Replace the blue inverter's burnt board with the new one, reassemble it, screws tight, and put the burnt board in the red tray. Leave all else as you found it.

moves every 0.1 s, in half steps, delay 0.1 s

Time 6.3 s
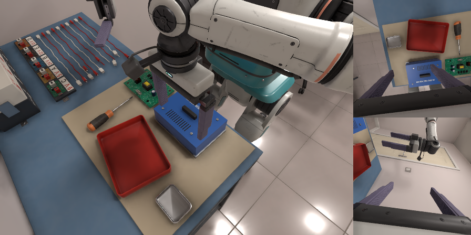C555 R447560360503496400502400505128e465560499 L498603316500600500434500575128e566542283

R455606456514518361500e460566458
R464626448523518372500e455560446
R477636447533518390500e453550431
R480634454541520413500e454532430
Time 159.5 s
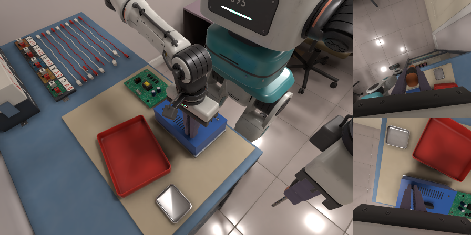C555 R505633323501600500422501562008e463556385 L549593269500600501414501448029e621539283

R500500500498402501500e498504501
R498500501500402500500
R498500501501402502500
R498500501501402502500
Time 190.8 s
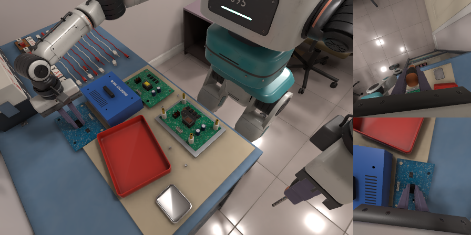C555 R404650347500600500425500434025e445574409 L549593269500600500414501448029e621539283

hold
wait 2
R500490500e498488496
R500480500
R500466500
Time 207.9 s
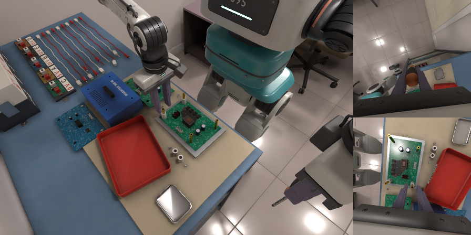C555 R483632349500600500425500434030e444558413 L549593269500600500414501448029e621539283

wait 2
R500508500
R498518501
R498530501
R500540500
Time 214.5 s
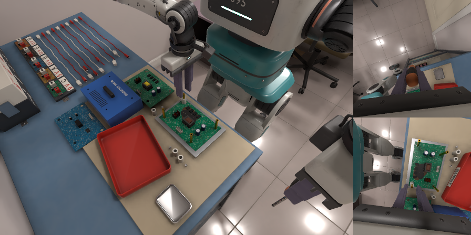C555 R501632364500600500425500434030e444557413 L549593269500600500414501448029e621539283

hold
R500508500500502500500
R500518500
R500530500e497512499
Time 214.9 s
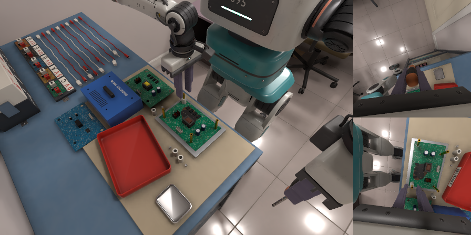C555 R501634364500600500424500434030e444558413 L549593269500600500414501448029e621539283

R500540500e500514496
R500542500
R500536500
R500520500
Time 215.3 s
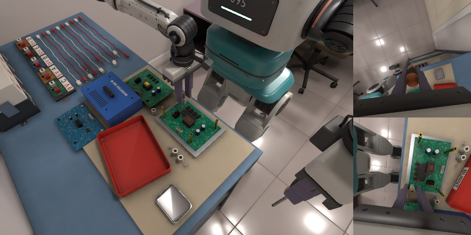C555 R501642364500600500424500434030e444561412 L549593269500600501414501448029e621539283

hold
hold
R500500500500500500470
hold
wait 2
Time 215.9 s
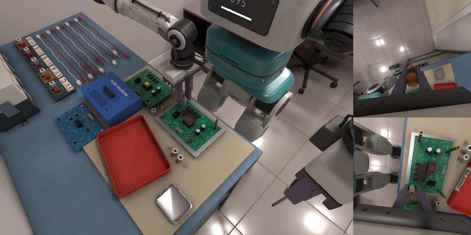C555 R501644364500600500424500434030e444563412 L549593269500600500414501448029e621539283

hold
hold
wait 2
R500488500
R500474500
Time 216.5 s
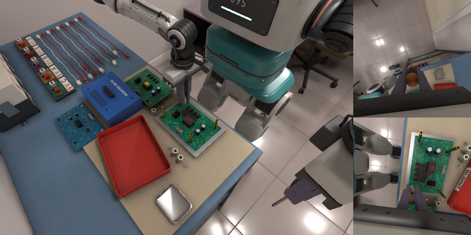C555 R501643364500600500424500434016e444563412 L549593269500600500414501448029e621539283

R500458500
R500444500
R500438500
R497442503
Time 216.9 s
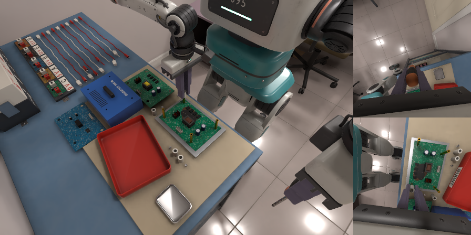C555 R501633364500600500424500434016e444558413 L549593269500600501414501448029e621539283

R480472509
R461508515
R452542519
R453564516e483530542
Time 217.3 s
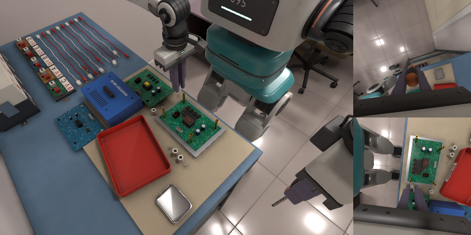C555 R495630367500600500424500434016e443556418 L549593269500600501414501448029e621539283

R464568511
R477558508
R489540505
R496522502
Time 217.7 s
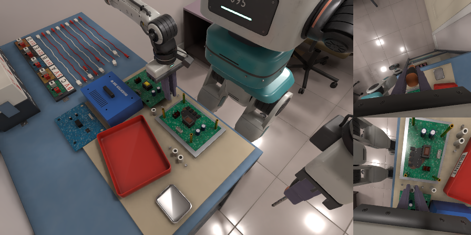C555 R488643369500600500425500434016e440563425 L549593269500600500414501448029e621539283

R500510500
hold
hold
R500500500
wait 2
R500506500500498500500
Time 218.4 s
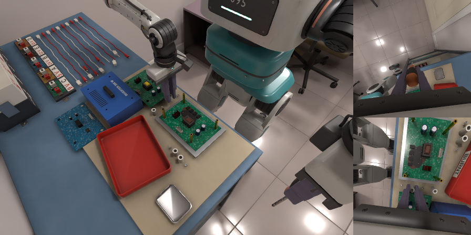C555 R488645369500600500424500434016e440565425 L549593269500600500414501448029e621539283

R499510498
R499514498
R500516500500500500514
hold
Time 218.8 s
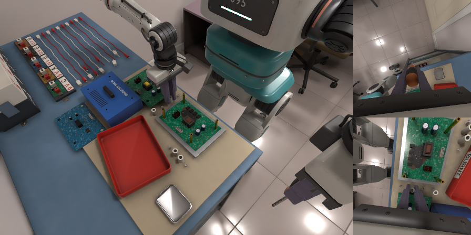C555 R488648369500600500425500434016e440566425 L549593269500600500414501448029e621539283

hold
R502500499
hold
hold
hold
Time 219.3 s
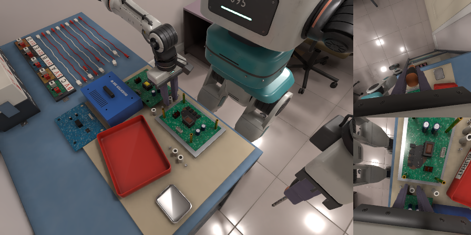C555 R488649369500600500425500434030e440567425 L549593269500600500414501448029e621539283

R500492500
R500482500
R498468501
R499454498500500500512
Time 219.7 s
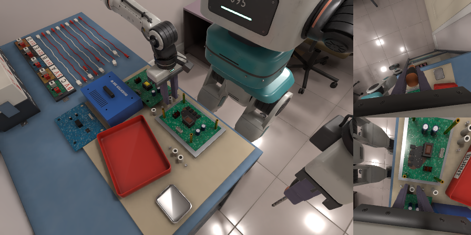C555 R488646369500600500425500434030e440566425 L549593269500600500414501448029e621539283

R507440486
R518434470
R533446446e521464438
R545466424e532474414
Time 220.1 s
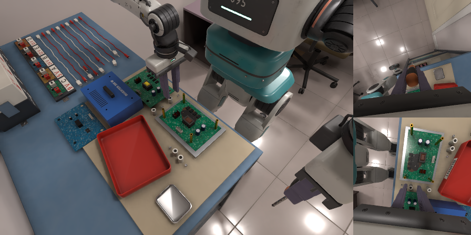C555 R490633364500600500425500434042e441559422 L549593269500600500414501448029e621539283

R549490413e540492406
R548512416e544506411
R540532432
R529544452
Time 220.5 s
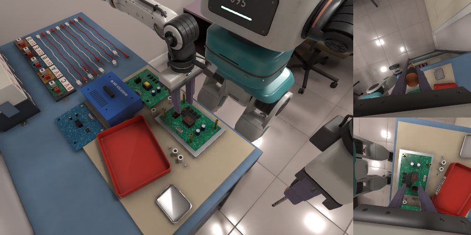C555 R500631348500600501425500434042e449556402 L549593269501600500414501448029e621539283

R515534474
R505520491
R500510500
hold
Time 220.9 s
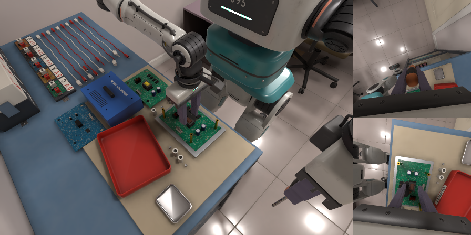C555 R504638341500600500425500434042e453561395 L549593269500600500414501448029e621539283

R498502501
hold
hold
hold
R500508500
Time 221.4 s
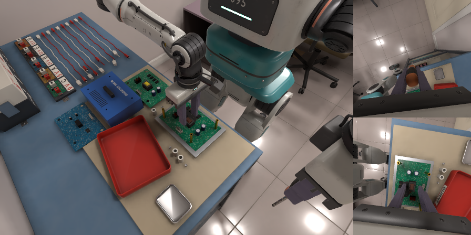C555 R504639341500600500425500434042e453561396 L549593269500600500414501448029e621539283

R500516500
R500526500
R500530500
R500520500
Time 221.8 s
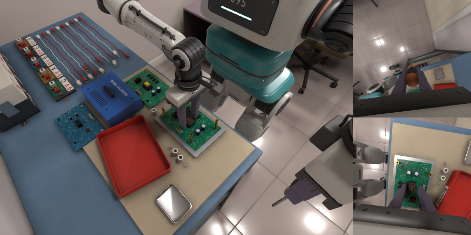C555 R504641341500600500425500434042e453563395 L549593269500600500414501448029e621539283

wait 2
R500498500500500500460
R500500500500500500460
R500500500500500500460
hold
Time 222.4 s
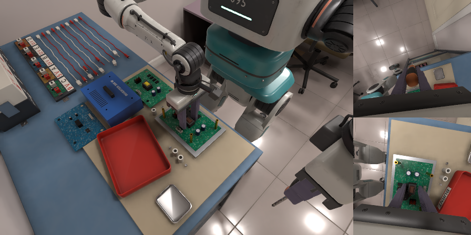C555 R504645341500600500425500434042e453565395 L549593269500600500414501448029e621539283

R500500500500500500460
hold
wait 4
R500488500
R500474500
